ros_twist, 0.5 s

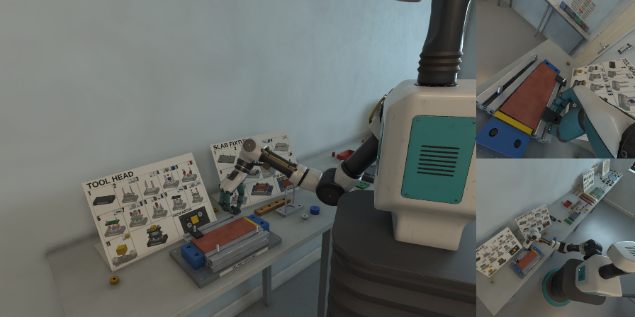R 517 -226 110, 0 1 -100, 50 86 1, 23, tips 16 27 124, 24 66 126, 6 66 125, -10 43 56, -22 42 51. Base. Camera 107 668 664, 37 -86 -35, -92 -38 -4

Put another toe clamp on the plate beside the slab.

twist: {linear: {x: 0.001, y: 0.000, z: -0.003}, angular: {x: 0.00, y: 0.00, z: 0.00}}
gripper: {position: 0.008}
thumb: {thumb_x: -0.002, thumb_y: -0.001, thumb_z: 0.000}
index: {index_x: 0.000, index_y: 0.000, index_z: 0.000}
middle: {middle_x: 0.000, middle_y: 0.000, middle_z: 0.000}
ring: {ring_x: 0.000, ring_y: 0.000, ring_z: 0.000}
little: {little_x: 0.000, little_y: 0.000, little_z: 0.000}
cmd_vel: {linear: {x: 0.000, y: 0.000}, angular: {z: 0.000}}
